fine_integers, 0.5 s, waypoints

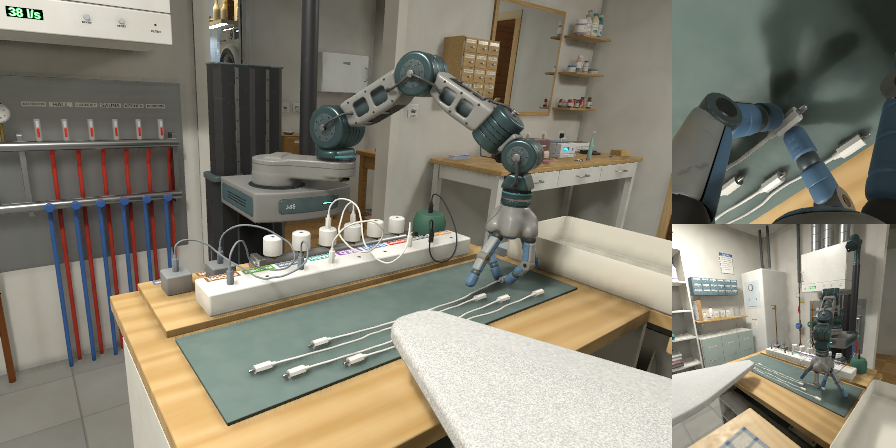R 621 281 813, 0 0 -100, 100 2 0, 8, tips 0 -14 157, 113 0 148, 0 13 157, -115 0 146. Base. Camera 1180 -540 1180, -80 53 -28, 54 84 4
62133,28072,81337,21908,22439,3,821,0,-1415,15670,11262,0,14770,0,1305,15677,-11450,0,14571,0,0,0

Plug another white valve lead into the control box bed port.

59247,25063,89556,21184,23479,-920,0,0,-1264,15586,11112,0,14771,0,998,15541,-11164,0,14790,1,0,0
